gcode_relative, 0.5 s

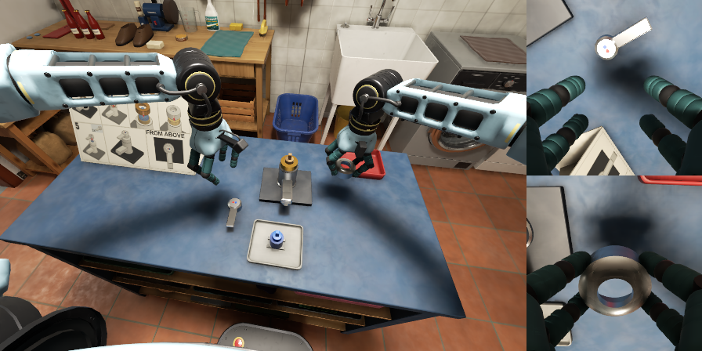R 547 -144 990, 0 0 -100, 4 -100 0, 35, tips 19 -25 129, 19 27 130, -19 27 130, -19 -26 130. L 448 169 1043, 0 0 -100, -90 44 0, 45, tips 19 31 131, 19 -31 130, -19 -31 131, -19 31 131. Base. Head 9 51. Camera 129 12 1433, 62 10 -78, 16 -99 0

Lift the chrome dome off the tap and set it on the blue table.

T1 G91 G1 X0.2 Y-2.2 Z-88.3 A0.0 B0.0 C0.0 S21.5
T1 M100 (thumb) 0.9 -20.4 9.9
T1 M100 (index) 0.0 30.6 21.6
T1 M100 (middle) -1.0 31.0 21.0
T1 M100 (ring) -1.0 -30.0 21.0
T2 G91 G1 X0.0 Y0.0 Z0.0 A0.0 B0.0 C0.0 S45.4
